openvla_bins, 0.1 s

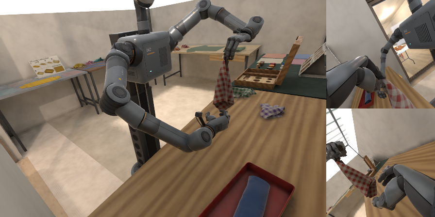R 251 24 785, 5 -37 93, 99 -8 -8, 44, tips 17 17 123, 26 77 125, 6 77 125, -15 78 121. L 333 -272 844, -32 90 30, 70 1 72, 0, tips 14 -39 124, 24 -51 125, 6 -52 125, -13 -48 121. Base. Camera 1379, -11 -88 -47

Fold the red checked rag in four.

129 128 129 129 123 126 117 128 128 128 128 128 128 128 128 128 128 128 128 125 128 129 131 138 135 1 128 128 128 128 128 128 128 128 128 128 128 128 128 128 128
